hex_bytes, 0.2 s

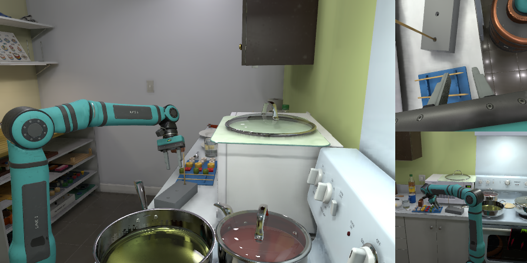R -106 416 1134, 14 88 -45, -97 21 11, 42. Base. Camera 491, 0 23 97, 100 2 0

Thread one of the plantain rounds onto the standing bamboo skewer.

78881B7CD6E777E9659E2800800800
